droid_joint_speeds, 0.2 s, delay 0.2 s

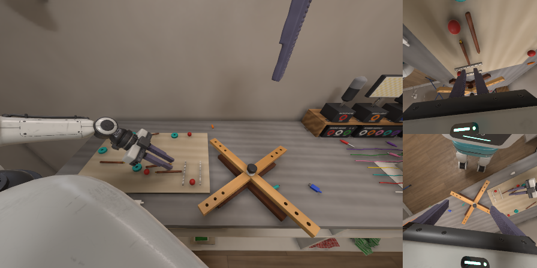R joints 149 1 -110 62 150 -105 58, 372 7 474, 0 0 -100, 0 100 0, 128. L joints 73 109 -100 121 125 -38 -74, 345 357 77, 42 -54 -73, 84 54 8, 24. Torso joints 350. Base. Head 36 40. Camera 139 49 528, 62 44 -64, 58 -81 0

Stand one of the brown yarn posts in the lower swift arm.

[0.00, 0.00, 0.00, 0.00, 0.00, 0.00, 0.00, 0.00, 0.00, -0.02, -0.05, -0.03, 0.06, 0.04, 0.00, 0.82, 0.000, 0.000, 0.000, 0.00, 0.00, 0.00]
